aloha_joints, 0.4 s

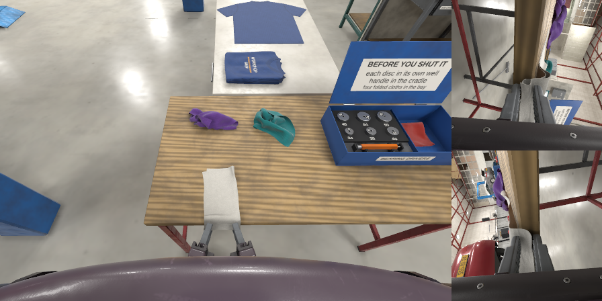R joints -9 20 -82 70 68 10 -51, 298 -35 -4, 94 28 -20, -21 0 -98, 17. L joints -7 23 -86 70 71 8 -48, 298 58 -4, 94 -27 -20, 21 0 98, 18. Torso joints 910. Base. Head 0 56. Camera 122 0 749, 56 0 -83, 0 -100 0
[-0.117, 0.400, -1.504, 1.229, 1.243, 0.140, -0.838, 0.16, -0.154, 0.348, -1.433, 1.221, 1.185, 0.183, -0.898, 0.16, 0.910, 0.000, 0.000, 0.000, -0.001, 0.979]

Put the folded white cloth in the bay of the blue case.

[-0.123, 0.414, -1.486, 1.262, 1.223, 0.142, -0.859, 0.03, -0.149, 0.356, -1.434, 1.240, 1.185, 0.179, -0.909, 0.02, 0.910, 0.000, 0.000, 0.000, -0.001, 0.979]
